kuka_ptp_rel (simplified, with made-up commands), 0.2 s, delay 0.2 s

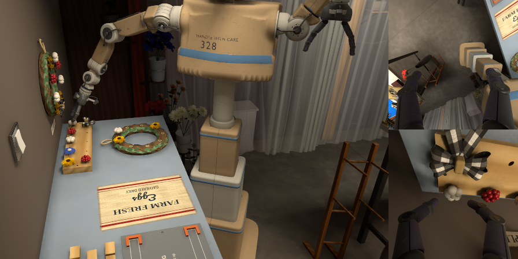R joints -33 75 -50 55 15 1 48, 72 -784 932, 29 -41 -87, 82 57 1, 58, tips 0 -38 146, 0 37 146. L joints -2 146 25 110 -79 58 -139, 273 383 1443, 0 0 -100, 0 -100 0, 126, tips 0 75 146, 0 -74 147. Torso joints 749. Base. Camera 1487 226 1719, -86 -21 -46, -25 97 3

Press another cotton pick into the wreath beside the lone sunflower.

R: PTP_REL {A1 0.28, A2 -0.25, A3 0.01, A4 -0.41, A5 -0.16, A6 0.21, A7 -0.21}
R: GRIP(58.3)
L: PTP_REL {A1 -0.03, A2 0.03, A3 0.06, A4 0.01, A5 0.01, A6 0.01, A7 0.07}
